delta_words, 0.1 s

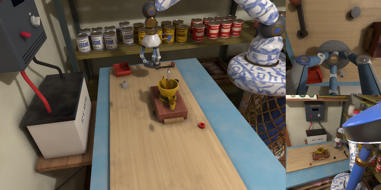R 25 471 918, 1 100 0, -38 0 -93, 27, tips 0 -21 146, 19 12 146, -18 11 146. Base. Camera 593, -3 60 80, 100 5 0

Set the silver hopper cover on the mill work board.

R left 5 down 37 away 19 tipaway 0 close 15t500511495i485490492m513492493 B500500500
